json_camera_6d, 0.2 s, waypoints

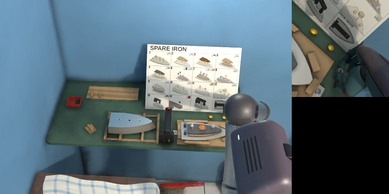R 410 124 1586, 0 71 71, -10 -71 70, 2, tips 17 34 106, 18 58 108, 7 44 64, -10 41 57, -21 41 52. Base. Camera 2014, 0 -74 -67
{"arm": {"position": [0.410, 0.124, 1.586], "rotation": [-0.995, 0.073, -0.075, -0.105, -0.705, 0.701], "gripper": 0.002, "thumb": [0.017, 0.034, 0.106], "index": [0.018, 0.058, 0.108], "middle": [0.007, 0.044, 0.064], "ring": [-0.010, 0.041, 0.057], "little": [-0.021, 0.041, 0.052]}, "base": [0.000, 0.000, 0.000]}

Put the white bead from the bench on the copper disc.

{"arm": {"position": [0.370, 0.078, 1.530], "rotation": [-0.963, 0.184, -0.197, -0.270, -0.684, 0.678], "gripper": 0.001, "thumb": [0.018, 0.039, 0.104], "index": [0.019, 0.053, 0.106], "middle": [0.007, 0.045, 0.063], "ring": [-0.010, 0.043, 0.056], "little": [-0.021, 0.041, 0.051]}, "base": [0.000, 0.000, 0.000]}
